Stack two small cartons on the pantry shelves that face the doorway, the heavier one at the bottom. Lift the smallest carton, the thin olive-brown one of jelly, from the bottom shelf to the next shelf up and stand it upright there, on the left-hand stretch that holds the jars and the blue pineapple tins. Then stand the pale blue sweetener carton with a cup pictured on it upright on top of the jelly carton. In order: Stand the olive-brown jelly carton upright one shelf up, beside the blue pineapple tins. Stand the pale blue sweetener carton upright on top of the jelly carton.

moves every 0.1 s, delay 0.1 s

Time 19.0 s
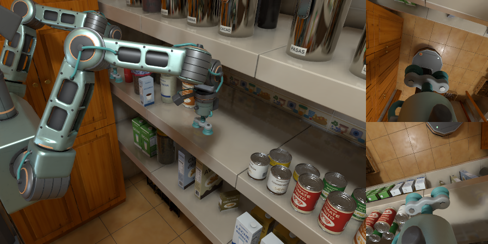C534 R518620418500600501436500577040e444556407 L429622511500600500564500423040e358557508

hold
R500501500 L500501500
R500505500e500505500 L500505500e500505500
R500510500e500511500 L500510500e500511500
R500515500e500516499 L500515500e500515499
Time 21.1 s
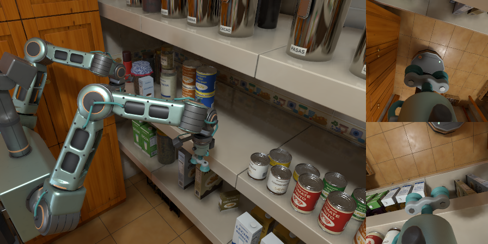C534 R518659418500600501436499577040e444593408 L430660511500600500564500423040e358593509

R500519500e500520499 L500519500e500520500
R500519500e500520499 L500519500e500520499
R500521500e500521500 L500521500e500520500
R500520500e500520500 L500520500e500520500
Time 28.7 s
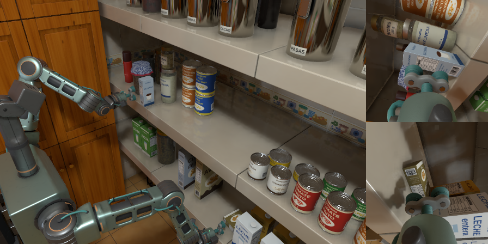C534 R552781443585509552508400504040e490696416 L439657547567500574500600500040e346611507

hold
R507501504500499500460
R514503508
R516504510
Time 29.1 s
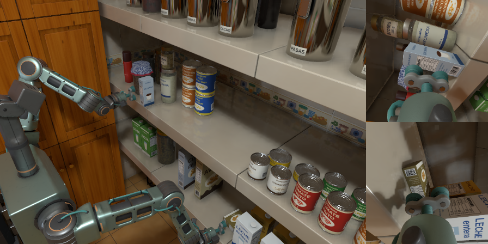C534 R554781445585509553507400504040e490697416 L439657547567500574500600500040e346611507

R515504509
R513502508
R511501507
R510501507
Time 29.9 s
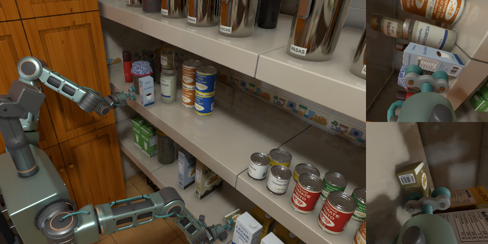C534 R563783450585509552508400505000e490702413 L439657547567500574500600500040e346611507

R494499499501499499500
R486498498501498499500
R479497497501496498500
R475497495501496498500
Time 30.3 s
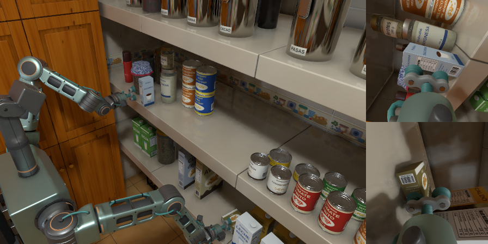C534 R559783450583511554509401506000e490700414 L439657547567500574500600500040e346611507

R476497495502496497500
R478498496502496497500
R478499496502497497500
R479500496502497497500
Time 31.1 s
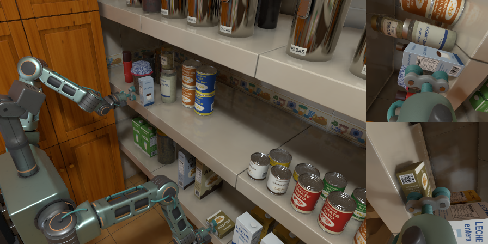C534 R542783446578511562509401507000e484697425 L439657547567500574500600500040e346611507

hold
R499500499501500498500
R493502494503500495500
R487505489505500493500
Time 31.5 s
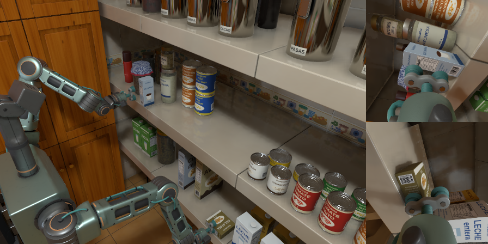C534 R541783446578507562506400505040e484699425 L439657547567500574500600500040e346611507

R484512484504500495500
R485518482505500500500
R491513488516500513500
R497505496530500525500
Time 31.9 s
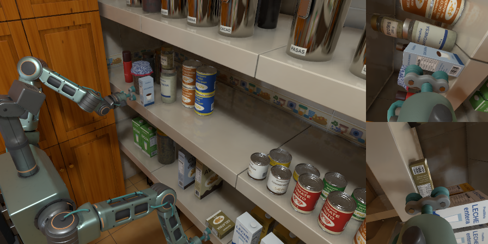C534 R534789439578500562504400495040e482708425 L439657547567500574500600500040e346611507

R500500500538500531500
R501499500541500533500
R500500500541500534500
R500500500541500533500
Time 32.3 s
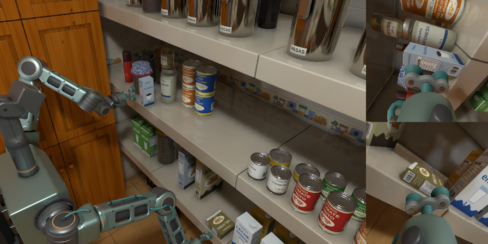C534 R534789439578500563546432443040e482712424 L439657547567500574500600500040e346611507

R500500500540501532500
R500500500536500529500e501508496
R500500500522500518500
R499500501
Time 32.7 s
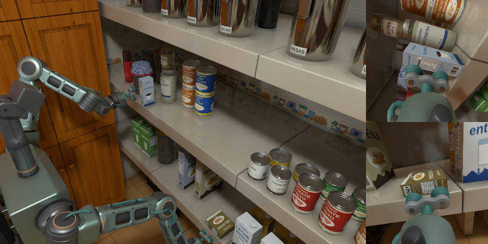C534 R534789439578500563563497422040e482716421 L439657547567500574500600500040e346611507

hold
hold
R504500505500500500460
R508501509
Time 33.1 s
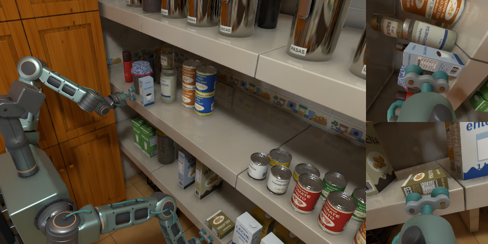C534 R534789439578500562562500422040e482716421 L439657547567500574500600500040e346611507

R509501509
R509500509
R508499508
R508499508
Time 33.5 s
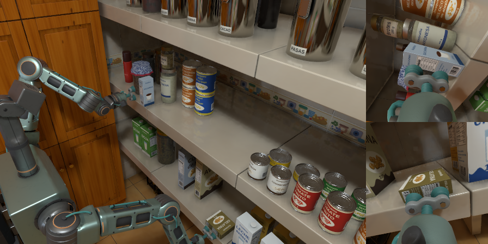C534 R538789443578500562562500422000e486715416 L439657547567500574500600500040e346611507

R508500507
R506500505
R504500502
R502500501500500500500
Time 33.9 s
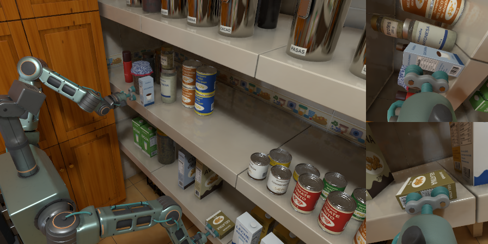C534 R541789445578500562562500422000e488714413 L439657547567500574500600500040e346611507

hold
hold
R498492499
R494483498499500500500
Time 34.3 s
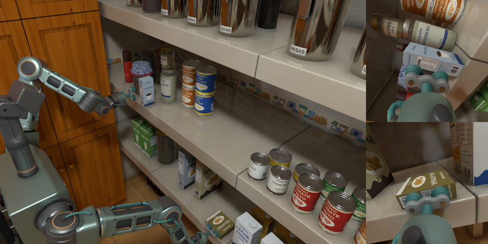C534 R541789445578500562562500422000e488714413 L439657547567500574500600500040e346611507

R489473500497501497500
R484466503493502493500
R479459506489503491500
R475454509487504489500
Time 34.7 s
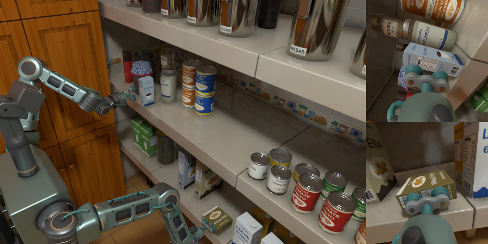C534 R535778446580502560560490421000e485704422 L439657547567500574500600500040e346611507

R472451511487504488500 L499500500
R471452513486504488500
R469456515485504488500
R468459516485503488500
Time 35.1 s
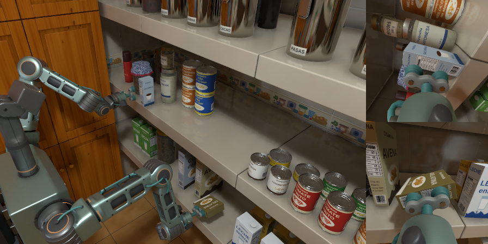C534 R523757451584502555551463422000e478683432 L439657547567500574500600500040e346611507

R468465517486501488500
R468470518486499488500
R468473518485499488500
R467476519485498488500
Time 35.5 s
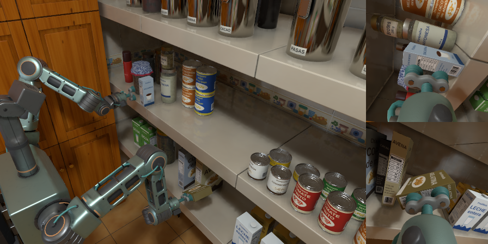C534 R509743459585500553543439433000e473667434 L439657547567500574500600500040e346611507

R466479520485498488500
R465481521485498488500
R465482522485498488500
R464483523485497488500
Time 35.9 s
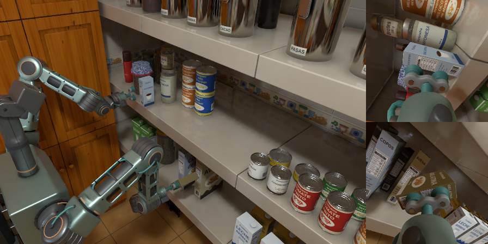C534 R493735468583500555532419451000e470659433 L439657547567500574500600500040e346611507

R465483523485497488500
R465482522485498488500
R466481520485498488500
R468480519485498488500
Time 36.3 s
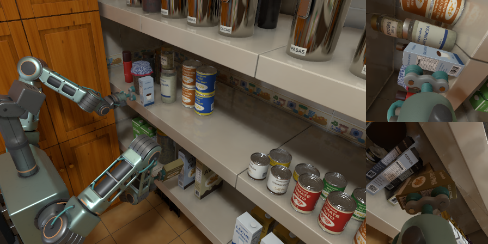C534 R478727478582500558518405473000e468657434 L439657547567500574500600500040e346611507

R472477518485498488500
R475473516486498489500
R477467514490498492500
R479460513494498494500e511493485
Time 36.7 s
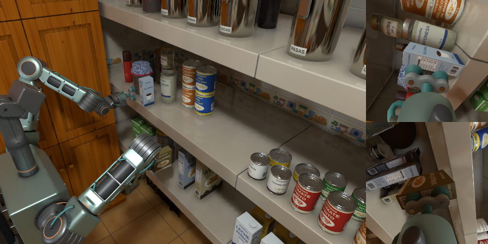C534 R466716485580501560504400496000e468655433 L439657547567500574500600500040e346611507

R484452510e520496477
R490448506500499498500e522498473
R496445503e519497473
R499444501501499499500e515496476
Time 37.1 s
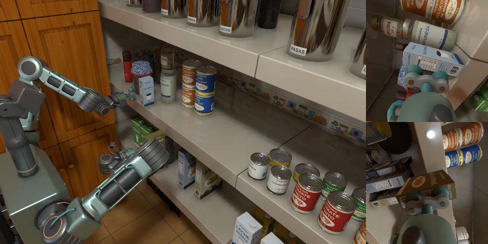C534 R460695489579501561501400501000e476653424 L439657547567500574500600500040e346611508

R499444501e516504479
R499444501501499499500e517514484
R501444501e514517489
R504446504e509516496
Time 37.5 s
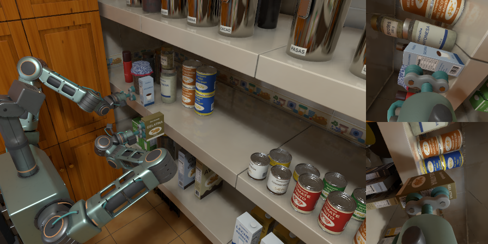C534 R460671490578502562501400501000e483657414 L439657547567500574500600500040e346611508

R513452513502499498500e506518502
R524462522
R534482529502500498500
R539499533
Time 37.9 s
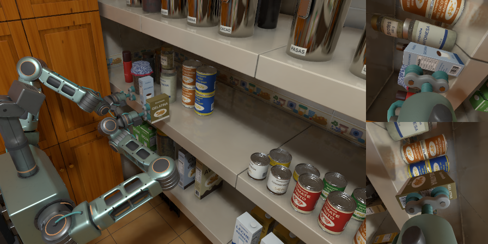C534 R468652496578501563501400500000e487666415 L439657547567500574500600500040e346611507

R540508535
R538512534502500498500
R534515531
R529517526
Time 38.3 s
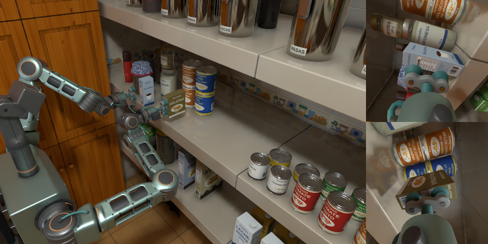C534 R486657511578499562499400499000e486688422 L439657547567500574500600500040e346611507

R520515518501500499500
R511511511
R503505505
hold
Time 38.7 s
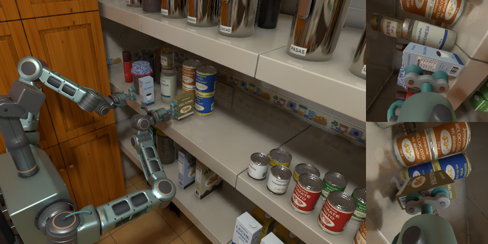C534 R495663518579499562499400499000e482703426 L439657547567500574500600500040e346611507

hold
R499499500501500499500
hold
R500499500
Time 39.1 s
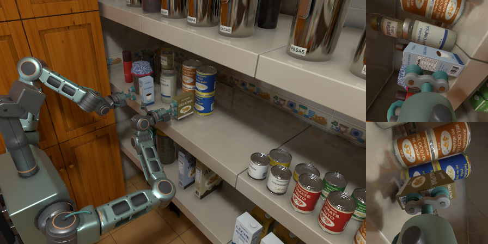C534 R494663518579498562498400499000e482704426 L439657547567500574500600500040e346611507

hold
hold
R500500500
R500503500
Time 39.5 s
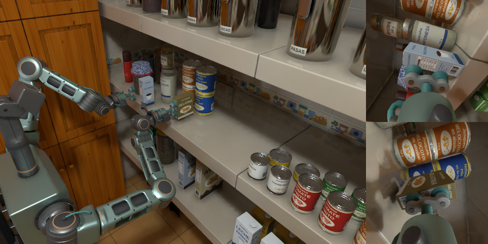C534 R494663518579498562498400499000e482703426 L439657547567500574500600500040e345611507

R500505500
R500505500
R500504500
R500504500
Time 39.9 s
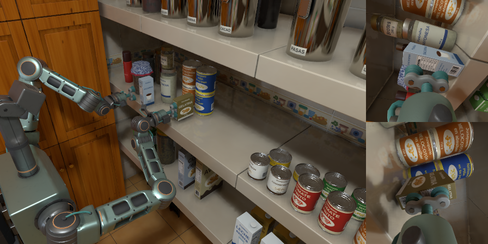C534 R494665518579498562498400499000e482704426 L439657547567500574500600500040e345611507

R500505499
R500505499
R500504500
R500499500
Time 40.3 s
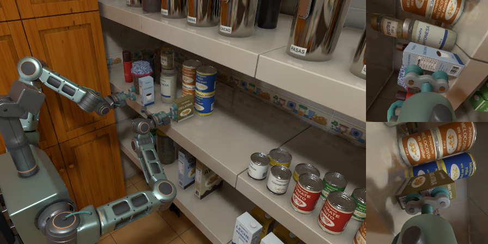C534 R494667518579497562498400498000e483704425 L439657547567500574500600500040e345611507

hold
hold
hold
hold
